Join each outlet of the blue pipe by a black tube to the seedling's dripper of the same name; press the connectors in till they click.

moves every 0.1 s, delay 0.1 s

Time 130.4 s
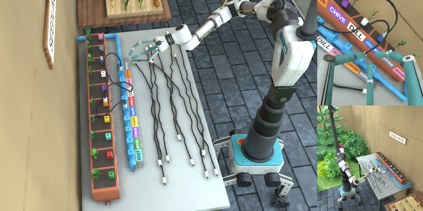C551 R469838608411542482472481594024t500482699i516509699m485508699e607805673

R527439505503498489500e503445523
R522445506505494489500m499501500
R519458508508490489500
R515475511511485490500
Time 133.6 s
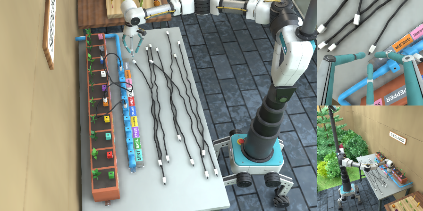C551 R466854632501600499414500449027t500480700i517510699m483510700e557776635

hold
hold
hold
hold
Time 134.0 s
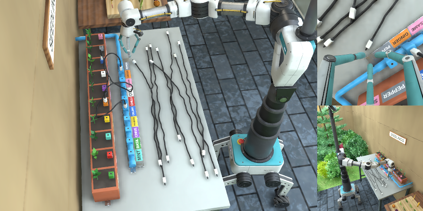C551 R461854631500600500414500450027t500480700i517510699m483510700e554775630

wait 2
R504499499
hold
R504498498
hold
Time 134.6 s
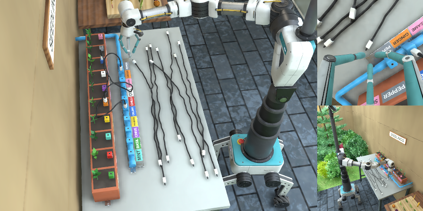C551 R461855631500600500414500450027t500480700i517510699m483510700e554776631

hold
hold
R505505498
R508512496e503505505
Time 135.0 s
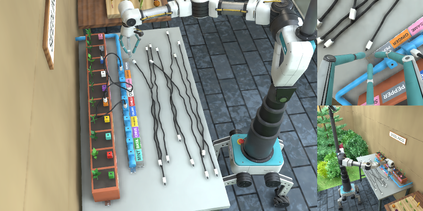C551 R462854631500600500414500450027t500480700i517510699m483510700e555776631

R512522493
R514527492
R512528493
R508525496
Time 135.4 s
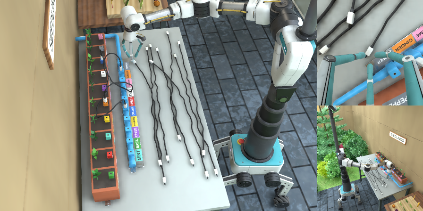C551 R465862629500600500414500450027t500480700i517510699m483510700e557779635

R504518497
R503513498
hold
R502502499
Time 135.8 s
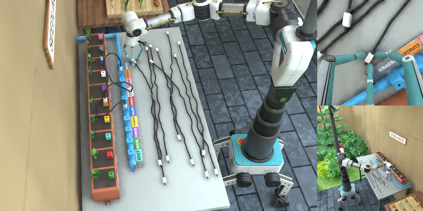C551 R466869629500600500414500450027t500480700i517510699m483510700e558783635

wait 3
Rt500503500i498499500m502499500
Rt500505500i496498500m504497500
Rt500506500
Rt500505500i496498500m504498500
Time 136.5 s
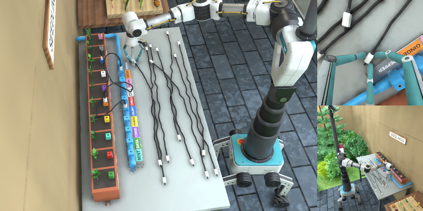C551 R466869629500600500414500450022t500483700i516509699m485509700e558783635

Rt500502499i498499499m502499499
Rt500514495i483489493m517490493
Rt500527488i468480483m531481483
Rt500536483i460474476m537476478
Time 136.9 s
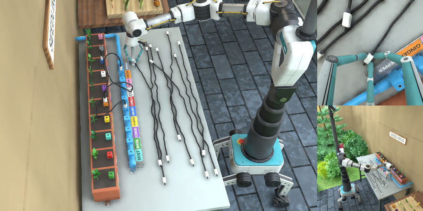C551 R466869629500600500414500450015t500485699i512509699m491507698e558783635

Rt500535484i468477480
Rt500533485m532476480
hold
hold
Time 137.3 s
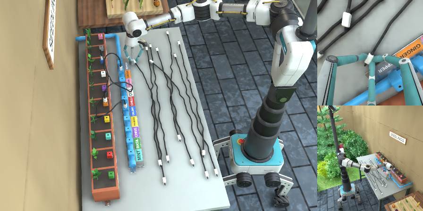C551 R466870629500600500414500450007t500487698i504508696m497508696e558783635

R502498499501500501500
R503499498507499504500
R504500496513497507500
R505501494517494509500
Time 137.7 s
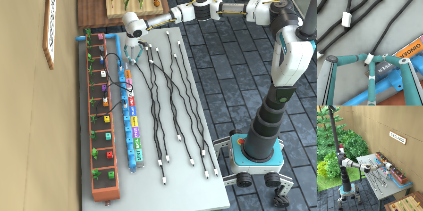C551 R466870629499600502414500450007t500487698i504508696m497508696e559783637

R504501493519490509500
R504502493520486508500e505502508
R504503494522483506500
R504504495523479503500
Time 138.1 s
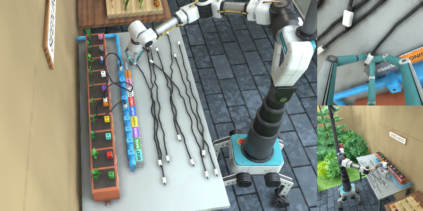C551 R466870628487596523419503441007t500487698i504508696m497508696e562785642

R504506495525476501500m532476479
R504506495527473497500
R504507496528471494500
R503507496531469490500
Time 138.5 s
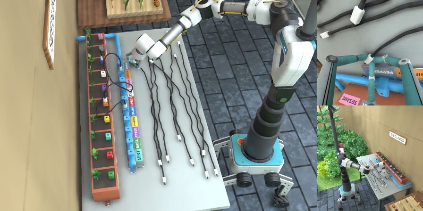C551 R466870628476587542435517426007t500487698i502508696m496508697e562786641

R503508497531469488500
R503506499523478490500e494500488
R503501501512488494500i475477482
R503491503i479476483m538478478
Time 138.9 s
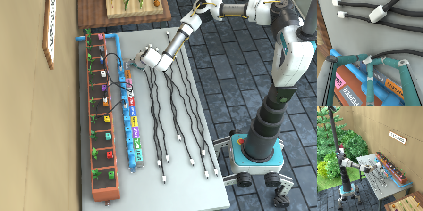C551 R466870627464571561470553420009t500487698i496508694m491505697e560786636

R502480503502499499500
R501470502i477476482
R501468500
R501477499
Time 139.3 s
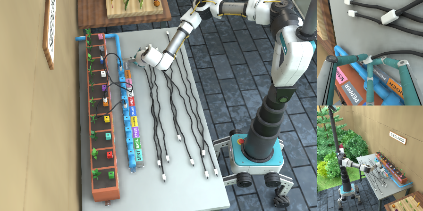C551 R467864628464570562474556422009t500487698i497508694m491505697e560783638

hold
R501496499
hold
hold
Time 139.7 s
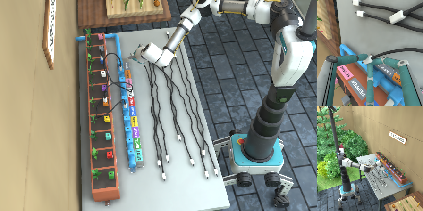C551 R467859628464570562474557422009t500487698i497508694m491505697e560780640

hold
hold
R500499499
R499499499m537477478
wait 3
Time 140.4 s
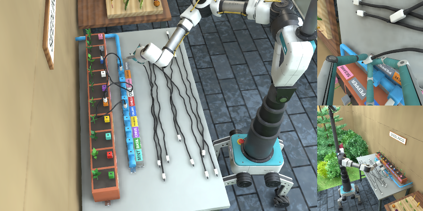C551 R466859628464569562474557422009t500487698i497508694m491505697e559780639

R501495498498502501500
R500490497495504501500
R498481494490507503500t500532486m537476478
R497474492486510504500
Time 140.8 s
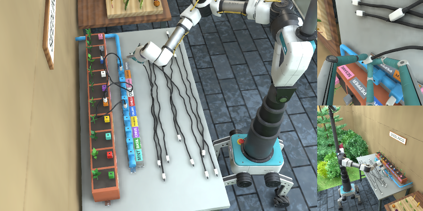C551 R466857627465571561471554421009t500487698i497508694m491505697e559780639

R495466489482513505500e500484506
R494462487479515505500e500482506
R494459486477517506500e501482507
R494458486476517506500
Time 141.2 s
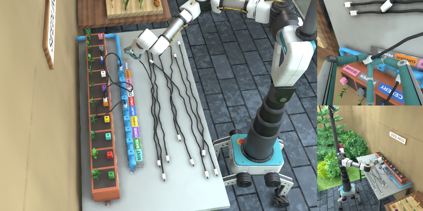C551 R464848624469580551458536417009t500487698i497508694m491505697e560775642

R495458486476517506500
R495458486476517506500m537475477
R495459487477517506500
R495460487477517507500
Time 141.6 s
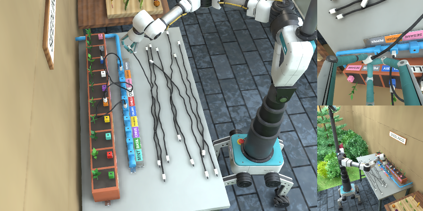C551 R462833617471591529437505423009t500487698i497508694m491505697e561770645

R495461486476517507500
R495463485476517507500
R494468482476517506500e505495508
R492474478476517506500
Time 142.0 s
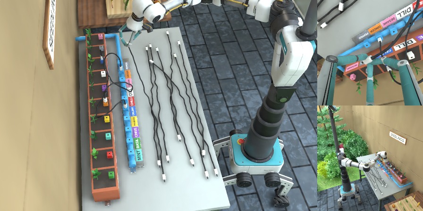C551 R460820611468594509423479440009t500487698i497508694m491505697e562767648

R491483473477517506500
R489491469477517506500
R488497465476517507500
R488499463476517507500
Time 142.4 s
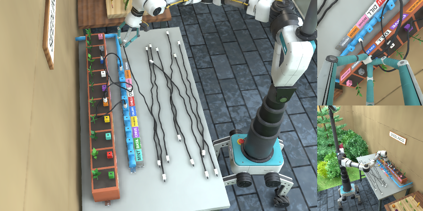C551 R455814600461591489415460466009t500487698i497508694m491505697e563768650

R488500463476517507500
R488500462476517507500m537474476
R488501462476517507500m538478478
R488501461476517507500t500532486e504524497
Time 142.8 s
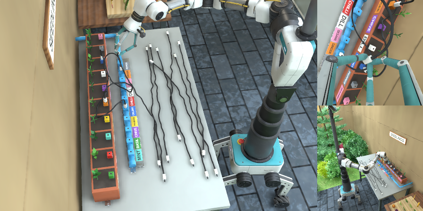C551 R450814586450582473415448499009t500487698i497508694m491505697e564775649

R488501461476517507500
R488502461476517507500
R488503461476517507500
R488503462477517507500
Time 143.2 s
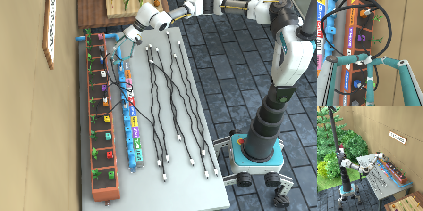C551 R445814574439570464421445528009t500487698i497508694m491505697e565784647

R488506465478516506500
R488510469479515506500
R488518476481513506500
R488523482484512505500
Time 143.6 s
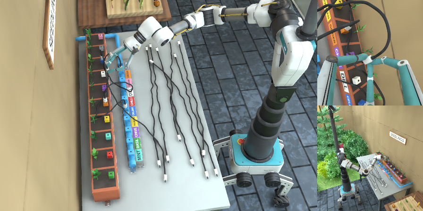C551 R439816560426554460435453559009t500487698i497508694m491505697e566797640

R489525488487510504500
R491524492489508504500
R494519495492506503500e507521486
R496513496495504502500t500534485i476476482m539477478
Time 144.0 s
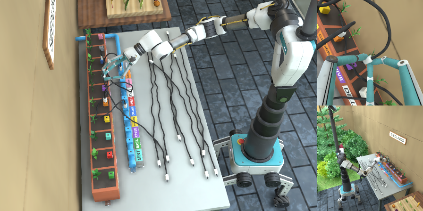C551 R434824556419544461444461573009t500487698i497508694m491505697e569810631

R498506497
R500502498499501501500
Ri475476482m539477477
hold
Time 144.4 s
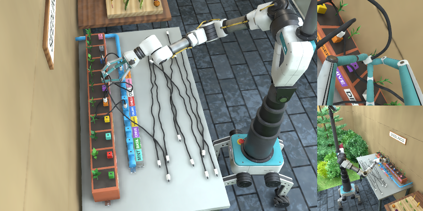C551 R433826556417542462447463576009t500487698i497508695m491506697e570814629

hold
hold
hold
hold
